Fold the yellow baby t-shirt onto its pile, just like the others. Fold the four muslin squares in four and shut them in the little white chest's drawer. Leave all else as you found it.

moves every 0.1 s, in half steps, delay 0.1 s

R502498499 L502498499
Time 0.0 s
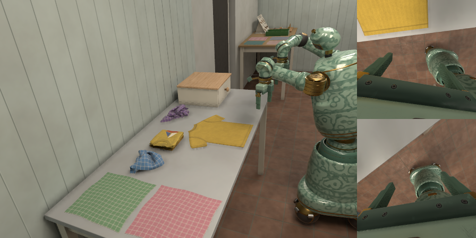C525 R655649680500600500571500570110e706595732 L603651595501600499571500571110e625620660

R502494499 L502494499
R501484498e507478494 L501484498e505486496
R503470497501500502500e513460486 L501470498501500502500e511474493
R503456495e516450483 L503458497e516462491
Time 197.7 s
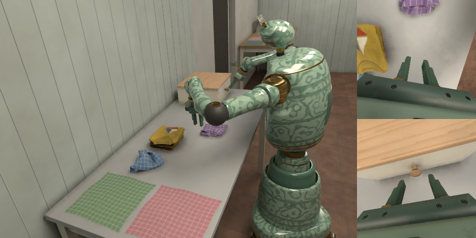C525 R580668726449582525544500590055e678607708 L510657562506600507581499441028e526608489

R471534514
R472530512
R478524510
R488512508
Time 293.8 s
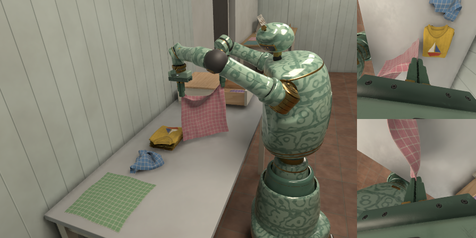C525 R555618605495600498467500594002e578579673 L499618585500600499418501557002e532562521

B482476451
B486480461
B490486472
L499498498 B495492484
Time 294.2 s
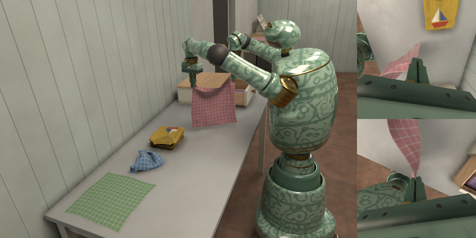C525 R569618619494600499478500597002e601579685 L511618606500600499425500566002e537562540

hold
hold
hold
hold
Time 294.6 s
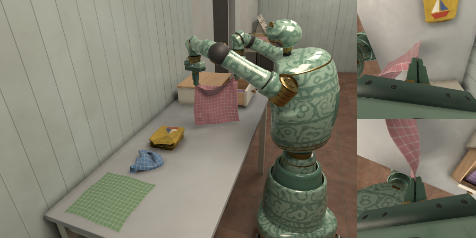C525 R571618621495600499479500598002e603579686 L512618609500600500426500567002e537562541

hold
hold
hold
hold
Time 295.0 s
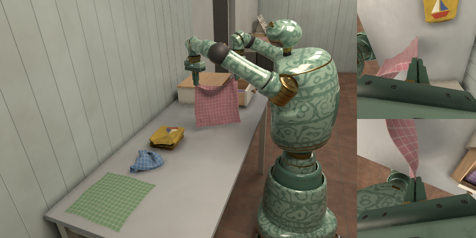C525 R571618621495600499479500598002e603579686 L512618609500600500426500567002e537562541

hold
hold
hold
hold
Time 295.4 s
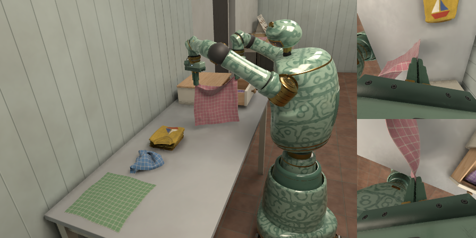C525 R571618621495600499479500598002e603579686 L512618609500600500426500567002e537562541

hold
hold
hold
hold
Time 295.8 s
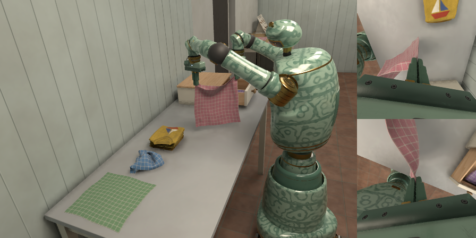C525 R571618621495600499479500598002e603579686 L512618609500600500426500567002e537562541

hold
hold
hold
hold
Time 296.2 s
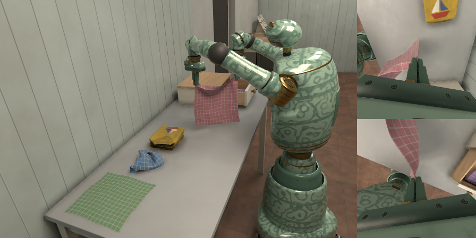C525 R571618621495600499479500598002e603579686 L512618609500600500426500567002e537562541

hold
hold
hold
hold
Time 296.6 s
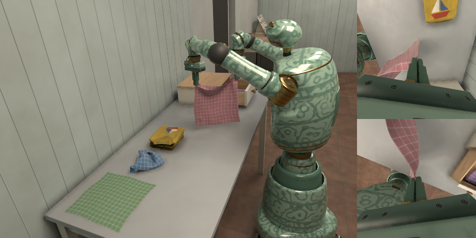C525 R571618621495600499479500598002e603579686 L512618609500600500426500567002e537562541

hold
hold
R499500513 L497500513
R497502528 L492502525
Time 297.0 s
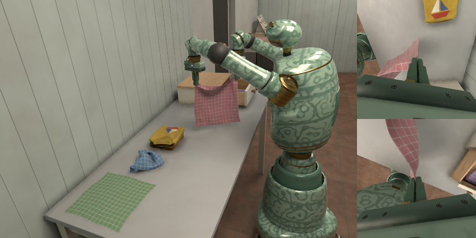C525 R571618622495600499479500598002e603579687 L512618610500600500426500567002e538562542

R493506537499500498500 L489506536
R494510539 L487510537
R493518537501500498500 L489518534501502502500
R496526530503500497500 L489528528502502501500e488536526
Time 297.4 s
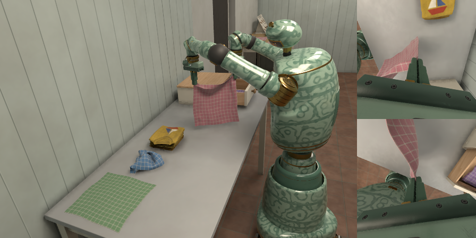C525 R569621630496600499479500598002e607583691 L509620617500600499426500568002e538566551

R501536510502500493500 L494538510e481534499
R505544488502500491500 L499546488
R509546473502500491500 L505546472
R511546466502500493500e471528483 L509546464
